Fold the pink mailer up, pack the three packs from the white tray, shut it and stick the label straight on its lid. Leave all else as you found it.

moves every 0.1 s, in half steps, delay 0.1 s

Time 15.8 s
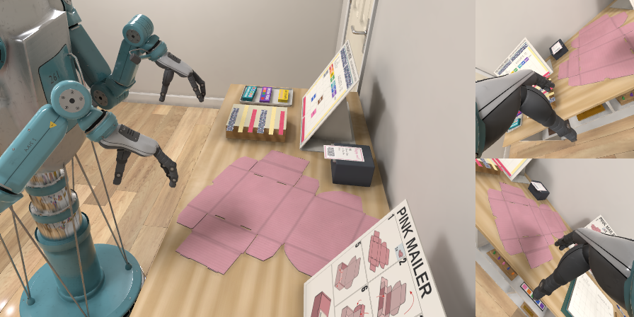C534 R453622410500600500600500504096t515488623i521606624m504606625e381613372 L461620509500600500400500496096t515512623i521394624m504394625e399627535

hold
B504497497
B513491489
B525483479
B536475470
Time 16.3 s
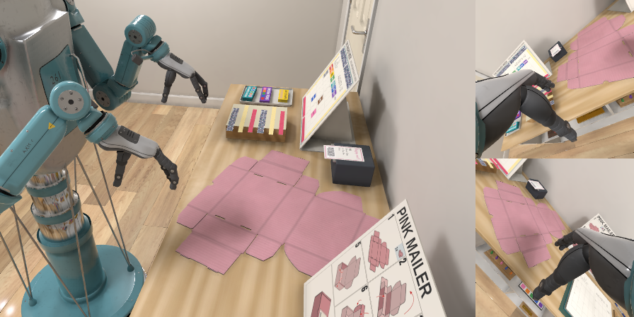C534 R456621403500600500600500500096t515488623i521606624m504606625e382613368 L467620503500600500400500499096t515512623i521394624m504394625e406627530

B543469465
B545467463
B543468463
B538473468
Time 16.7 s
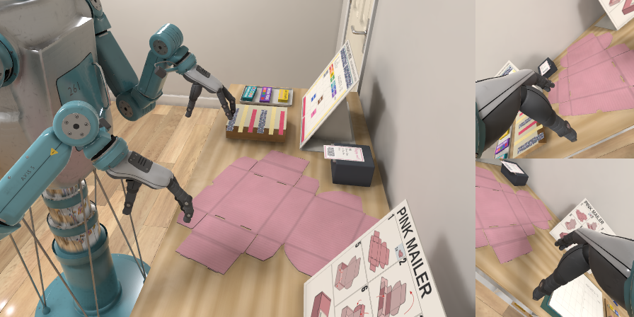C534 R466622378500600500599500489096t515488623i521606624m504606625e389613352 L489620476500600500401500511096t515512623i521394624m504394625e430627510

B530480475
B518488485
hold
hold
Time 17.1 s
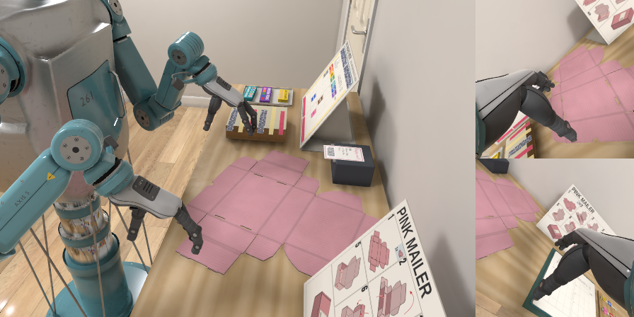C534 R470622366500600500599500484096t515488623i521606624m504606625e391613344 L497620463500600500401500516096t515512623i521394624m504394625e441627500

hold
hold
hold
hold
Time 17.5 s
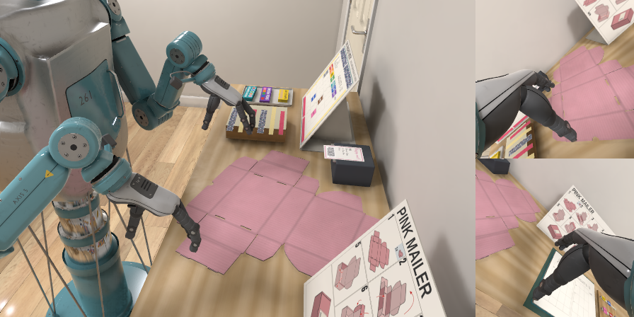C534 R470622367500600500599500484096t515488623i521606624m504606625e391613345 L497620463500600500401500515096t515512623i521394624m504394625e440627501

hold
hold
R504502504502500500500
R510504512504502500500
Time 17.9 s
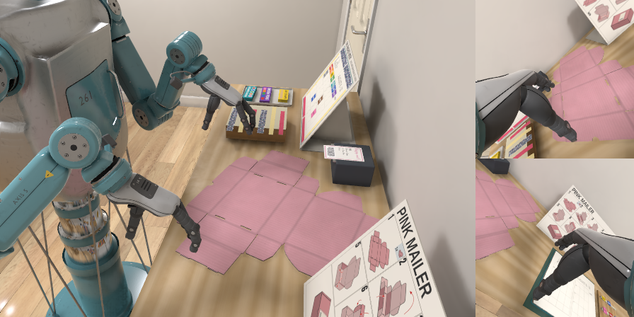C534 R470622368500600500599500484096t515488623i521606624m504606625e391613345 L497620463500600500401500516096t515512623i521394624m504394625e440627500

R518508524508502502500e522500500
R526510536510502502500e530498498
R531512546512504502500e540498503
R535514556514504504500e548498505
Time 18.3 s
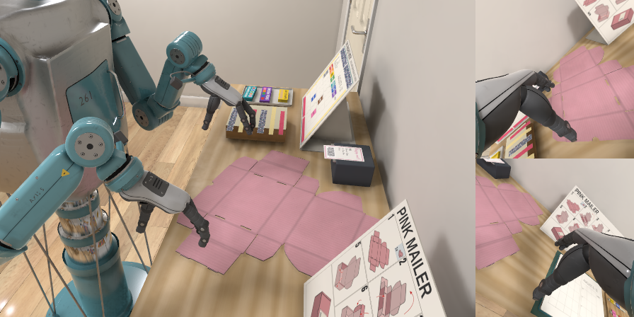C534 R475624375498600507598503482096t515488623i521606624m504606625e398613345 L497620463500600500401500515096t515512623i521394624m504394625e440627500

R537518564514504504500e554494505
R539520569512506506500e558490507
R539520571510508506500e562486507
R535520568508508506500e562480507
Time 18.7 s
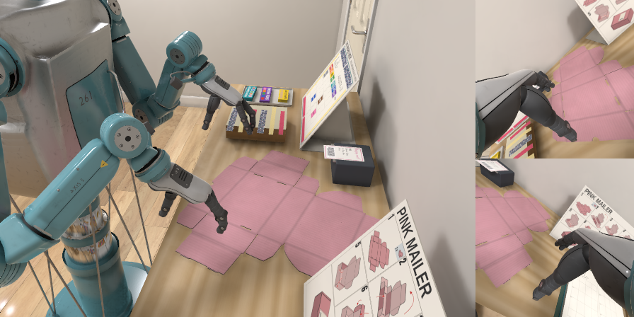C534 R483628389494599516597509478096t515488623i521606624m504606625e410611347 L497620463500600500401500515096t515512623i521394624m504394625e440627500

R531522562504508506500e560478505
R529522554502510504500e560474505
R525524546498510502500e556472505
R524524536496510502500e550470505
